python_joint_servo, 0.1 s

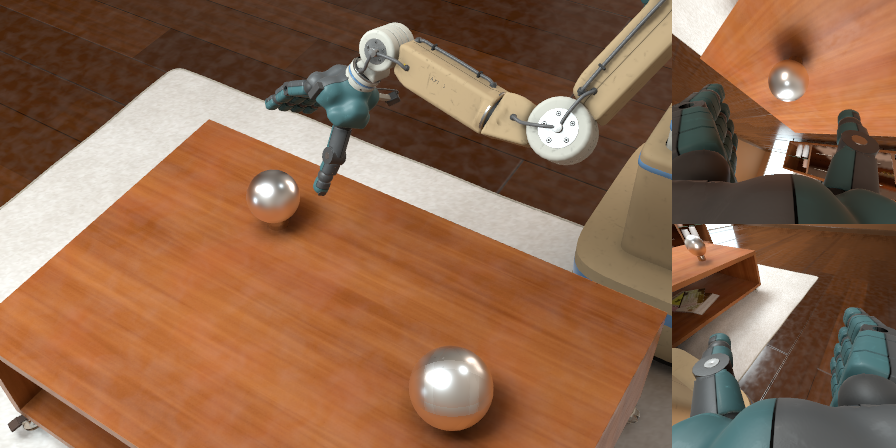R joints -39 29 111 128 -28 -23, 313 -309 477, 82 45 -36, 47 -88 -2, 156, tips 0 -96 181, 43 93 184, 14 93 184, -14 93 184, -43 93 184. L joints 27 45 86 26 -71 -26, 680 530 577, 52 28 -81, -76 58 -29, 156, tips 0 96 180, 43 -93 183, 14 -93 183, -14 -93 183, -43 -93 183. Torso joints 230. Camera -141 1478 1673, 43 -53 -73, -82 -57 -8
right.servo_j([-0.685, 0.505, 1.944, 2.240, -0.489, -0.410])
right.gripper.move(0.156)
right.move_thumb(0.000, -0.096, 0.181)
right.move_index(0.043, 0.093, 0.184)
right.move_middle(0.014, 0.093, 0.184)
right.move_ring(-0.014, 0.093, 0.184)
right.move_little(-0.043, 0.093, 0.184)
left.servo_j([0.464, 0.793, 1.504, 0.454, -1.233, -0.446])
left.gripper.move(0.156)
left.move_thumb(0.000, 0.096, 0.180)
left.move_index(0.043, -0.093, 0.183)
left.move_middle(0.014, -0.093, 0.183)
left.move_ring(-0.014, -0.093, 0.183)
left.move_little(-0.043, -0.093, 0.183)
torso.move(0.230)

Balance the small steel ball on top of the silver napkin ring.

finish()
